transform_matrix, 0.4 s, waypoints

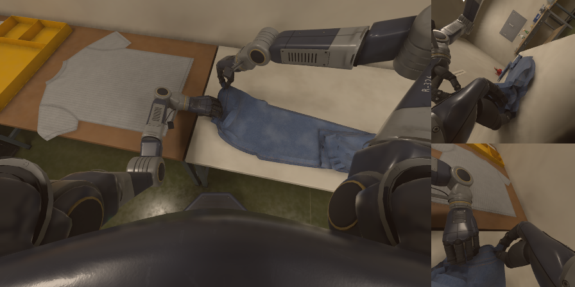R 568 -38 966, 0 0 -100, 74 68 0, 0, tips 16 37 125, 22 52 126, 9 52 127, -12 47 122, -28 49 109. L 499 -5 846, 14 -62 -77, 27 77 -57, 19, tips 14 -28 124, 21 -62 125, 4 -60 125, -12 -60 122, -27 -65 109. Base. Head 0 66. Camera 94 0 1458, 40 0 -91, 0 -100 0
right matrix: -0.677 0.736 0.002 0.568 0.736 0.677 0.000 -0.038 -0.001 0.001 -1.000 0.966; gripper: 0.000; thumb: 0.016 0.037 0.125; index: 0.022 0.052 0.126; middle: 0.009 0.052 0.127; ring: -0.012 0.047 0.122; little: -0.028 0.049 0.109
left matrix: -0.953 0.269 0.141 0.499 0.127 0.775 -0.620 -0.005 -0.276 -0.573 -0.772 0.846; gripper: 0.019; thumb: 0.014 -0.028 0.124; index: 0.021 -0.062 0.125; middle: 0.004 -0.060 0.125; ring: -0.012 -0.060 0.122; little: -0.027 -0.065 0.109
base: 0.000 0.000 0.000
head: 0.000 1.152

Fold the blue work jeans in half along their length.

right matrix: -0.677 0.736 0.002 0.568 0.736 0.677 0.001 -0.038 0.000 0.002 -1.000 0.966; thumb: 0.021 0.075 0.104; index: 0.019 0.031 0.115; middle: 0.005 0.039 0.120
left matrix: -0.953 0.268 0.141 0.499 0.126 0.774 -0.620 -0.006 -0.275 -0.573 -0.772 0.846; gripper: 0.005; thumb: 0.015 -0.035 0.124; index: 0.021 -0.054 0.125; middle: 0.004 -0.052 0.125; ring: -0.013 -0.051 0.122; little: -0.027 -0.057 0.109
